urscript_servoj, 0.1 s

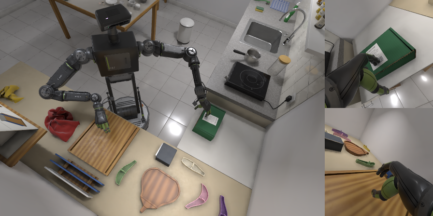R joints 43 56 -79 133 -12 -71 92, 448 -162 128, 46 11 -88, 89 -3 46, 48, tips 14 15 124, 24 78 125, 6 78 125, -10 40 66, -21 39 60. L joints 56 78 -70 85 57 -58 61, 473 554 101, -7 -8 -99, -73 -67 11, 84, tips 15 3 124, 24 -97 125, 6 -95 126, -10 -40 66, -21 -39 60. Torso joints 461. Base. Camera 976 -26 1240, -46 22 -86, 28 95 9
servoj([0.7580, 0.9852, -1.3728, 2.3134, -0.2026, -1.2325, 1.6033]) # right
rq_move(127) # right
set_thumb([0.014, 0.015, 0.124]) # right
set_index([0.024, 0.078, 0.125]) # right
set_middle([0.006, 0.078, 0.125]) # right
set_ring([-0.010, 0.040, 0.066]) # right
set_little([-0.021, 0.039, 0.060]) # right
servoj([0.9782, 1.3535, -1.2149, 1.4915, 0.9875, -1.0206, 1.0613]) # left
rq_move(32) # left
set_thumb([0.015, 0.003, 0.124]) # left
set_index([0.024, -0.097, 0.125]) # left
set_middle([0.006, -0.095, 0.126]) # left
set_ring([-0.010, -0.040, 0.066]) # left
set_little([-0.021, -0.039, 0.060]) # left
set_torso([0.461])
set_base([0.000, 0.000, 0.0000])

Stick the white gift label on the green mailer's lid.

servoj([0.7604, 0.9848, -1.3719, 2.3151, -0.1992, -1.2344, 1.6013]) # right
set_thumb([0.015, 0.015, 0.124]) # right
set_middle([0.006, 0.078, 0.126]) # right
servoj([1.0463, 1.2950, -1.2676, 1.4748, 0.9734, -1.0573, 1.0909]) # left
set_thumb([0.015, 0.002, 0.124]) # left
set_index([0.024, -0.096, 0.125]) # left
set_middle([0.006, -0.096, 0.125]) # left
set_torso([0.460])
set_base([0.000, 0.000, -0.0001])
